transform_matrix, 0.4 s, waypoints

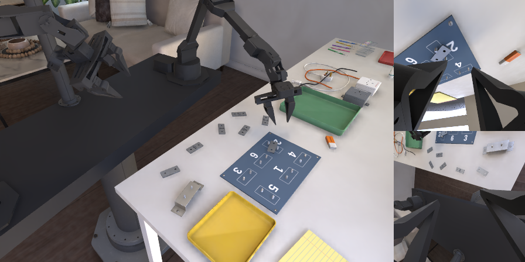R 264 -88 304, 23 50 -84, 36 -84 -40, 66. L 586 298 87, 42 -19 -89, 76 60 23, 40. Camera 731 -447 613, -43 64 -63, 83 56 1
right matrix: 0.903 0.364 0.227 0.264 0.213 -0.840 0.499 -0.088 0.372 -0.403 -0.836 0.304; gripper: 0.066
left matrix: -0.491 0.764 0.419 0.586 0.774 0.603 -0.194 0.298 -0.400 0.229 -0.887 0.087; gripper: 0.040

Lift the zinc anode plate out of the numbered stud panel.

right matrix: 0.904 0.364 0.226 0.264 0.213 -0.840 0.499 -0.088 0.371 -0.403 -0.836 0.304
left matrix: -0.278 0.934 0.224 0.584 0.788 0.355 -0.503 0.310 -0.550 0.036 -0.835 0.078
